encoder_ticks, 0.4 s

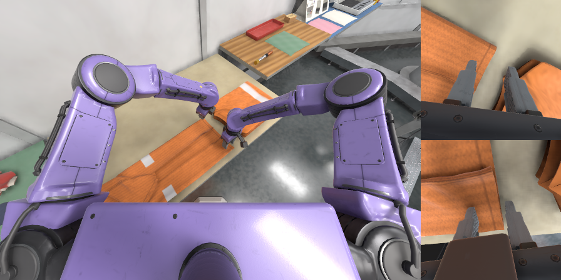R joints 105 18 40 99 -61 -50 39, 450 -96 827, -4 5 -100, 64 -77 -7, 40. L joints 111 -2 39 77 -60 -56 -36, 591 33 905, 32 12 -94, 82 -54 21, 40. Torso joints 803. Base. Head 0 62. Camera 115 0 1500, 47 0 -88, 0 -100 0
3242,2258,2508,3174,1355,1481,2492,40,3307,2021,2496,2923,1369,1408,1643,40,803,0,0,2048,2049,2754

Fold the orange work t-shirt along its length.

3242,2258,2508,3173,1356,1481,2492,40,3195,2057,2604,2741,1575,1188,1315,40,803,0,0,2048,2047,2753
